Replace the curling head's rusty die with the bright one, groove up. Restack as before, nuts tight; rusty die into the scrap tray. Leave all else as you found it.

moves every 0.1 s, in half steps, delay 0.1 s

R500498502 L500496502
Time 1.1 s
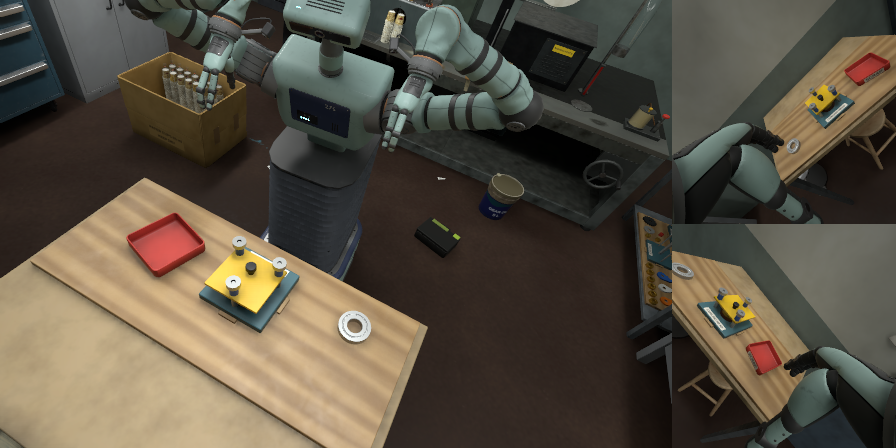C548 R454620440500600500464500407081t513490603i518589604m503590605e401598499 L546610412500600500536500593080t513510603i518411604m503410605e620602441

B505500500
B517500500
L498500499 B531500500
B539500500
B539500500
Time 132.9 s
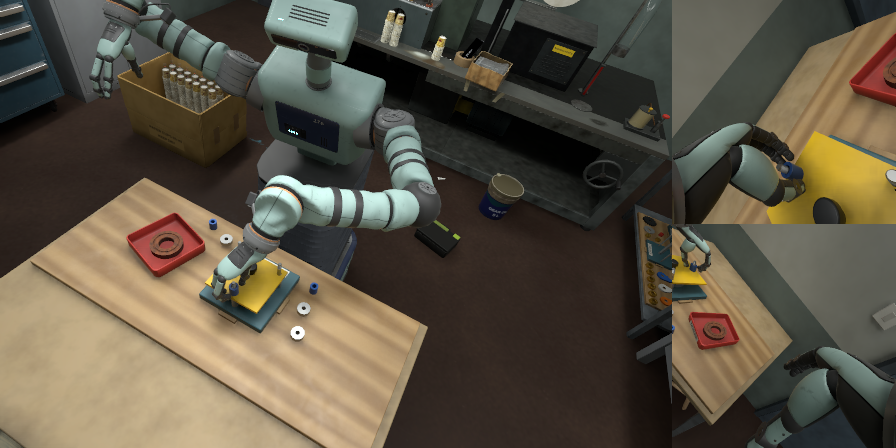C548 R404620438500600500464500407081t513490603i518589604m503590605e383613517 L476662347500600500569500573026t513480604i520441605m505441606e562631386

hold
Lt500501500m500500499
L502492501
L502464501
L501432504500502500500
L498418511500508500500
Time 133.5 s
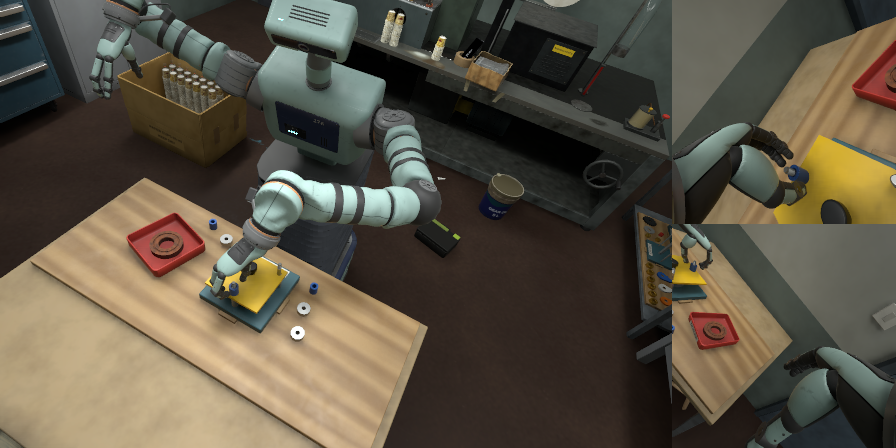C548 R404620438500600500464500407081t513490603i518589604m503590605e383613517 L476657347500600500569500573029t513481604i520440605m505440605e562630386

L495422522500514500500
L482454547500522500500
L472488574500530500500
L465514588500530500500
L464530593502528500500
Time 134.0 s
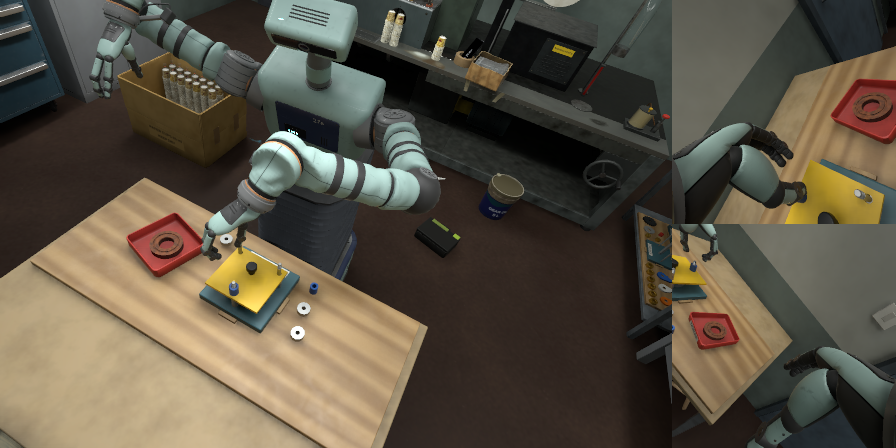C548 R404620438500600500464500407081t513490603i518589604m503590605e383613517 L469646362500600499583500556029t513481604i520440605m505440605e559624387

L465538595502524500500
L464544593500522500500
L464548591500522500500
L467552586502524500500
L470558581502526501500
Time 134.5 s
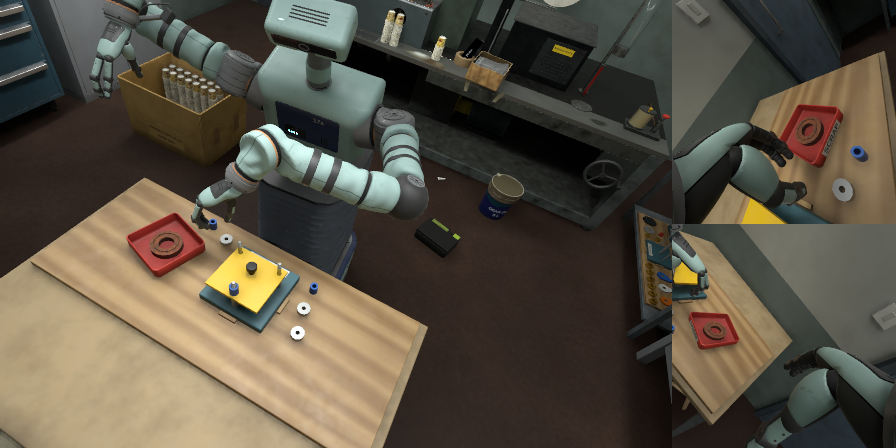C548 R404620438500600500464500407081t513490603i518589604m503590605e383613517 L460658384501600499592500538029t513481604i520440605m505440605e555628386

L474558574502528501500
L482548554502526500500
L491534531500520500500
L497518515500512502500
hold
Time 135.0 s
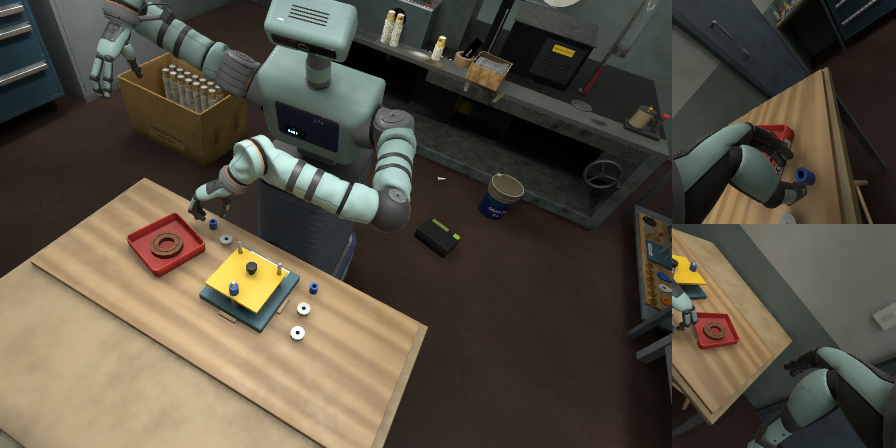C548 R404620438500600500464500407081t513490603i518589604m503590605e383613517 L454671399500600500599500516029t513481604i520440605m505440605e549639386

L502498501500500500500
hold
L502498500
L502508500
L504518499
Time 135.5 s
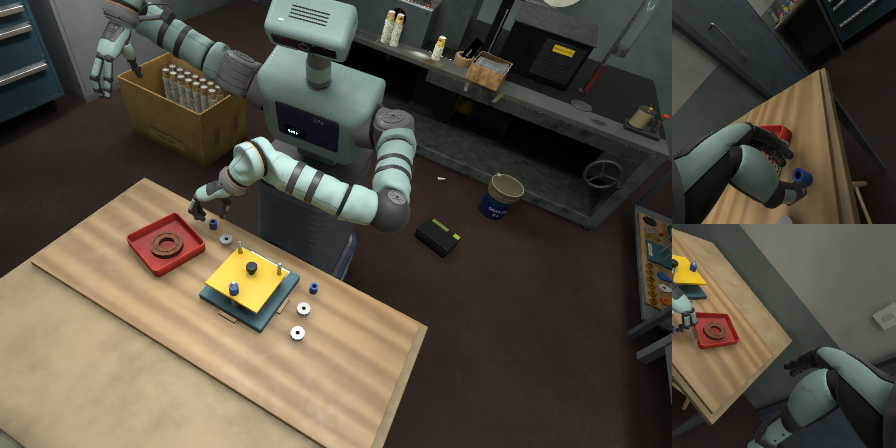C548 R404620438500600500464500407081t513490603i518589604m503590605e383613517 L454673399500600500599500516029t513481604i520440605m505440605e549640386

L504522499
L502520501
L502512501
L502502501
hold
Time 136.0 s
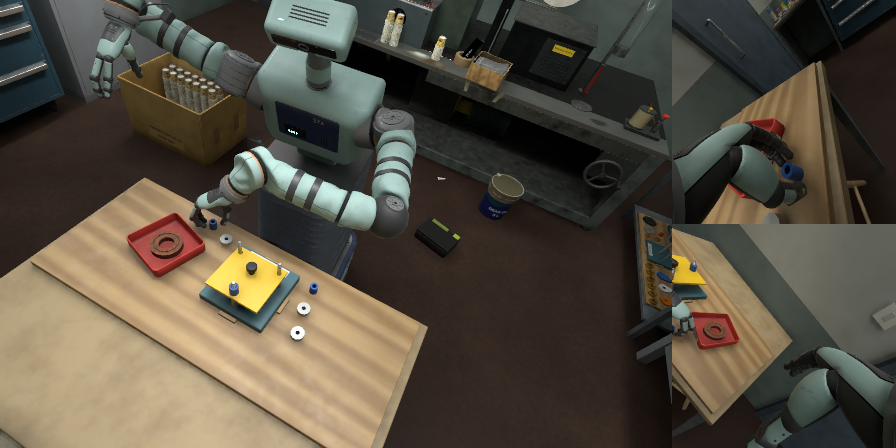C548 R404620438500600500464500407081t513490603i518589604m503590605e383613517 L454677398500600500599500516029t513481604i520440605m505440605e549643386

hold
Lt500495500i500505500m500505500
Lt500490500i500510500m500510500
Lt500497500i500501500m500501500
Li500501500m500501500
Lt500497500i500504500m500504500
Lt500496500i500505500m500504500
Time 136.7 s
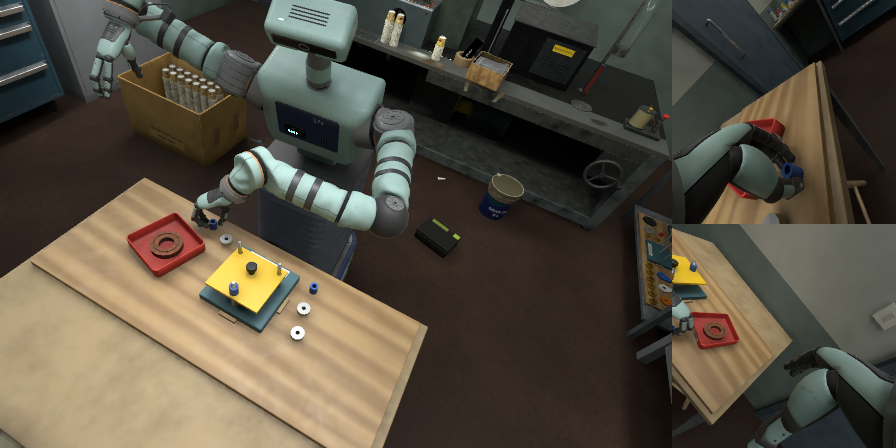C548 R404620438500600500464500407081t513490603i518589604m503590605e383613517 L454677398500600500599500516020t513477604i520444605m505444605e549643386

Li500505500m500505500
Li500501499m500501499
Lt500494498i499503499m500503499
Lt501490497i499504499m500504498
L504482499500496500500i499504499
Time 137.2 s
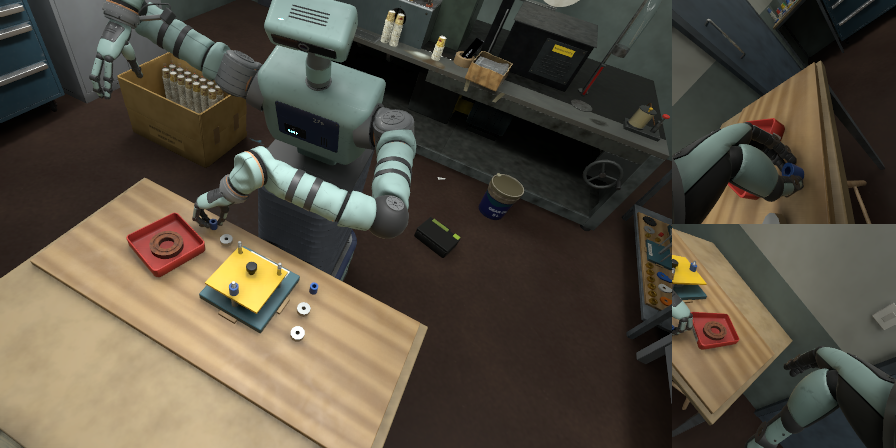C548 R404620438500600500464500407081t513490603i518589604m503590605e383613517 L454677398500600500599500516012t513473604i520449605m505448605e549643386

L507456494500492500500t501490497i499506498m500505498
L513434487500486500500
L523420474500480500500
L533420459500476500500m499505498
L543430447500474500500
